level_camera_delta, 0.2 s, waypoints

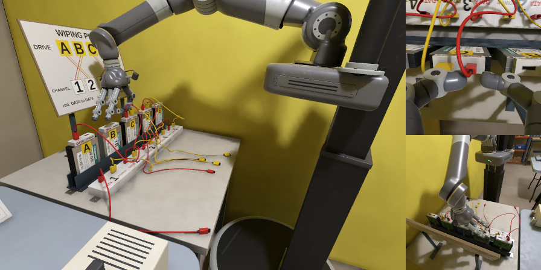R -311 262 814, 18 98 -1, -30 4 -95, 15, tips 0 -20 157, 30 124 157, 0 18 160, -30 125 157. Base. Camera 454, 3 39 92, 100 -8 0

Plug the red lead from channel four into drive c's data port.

R500504499499500500499t500500500i500500500m500500500r500499500
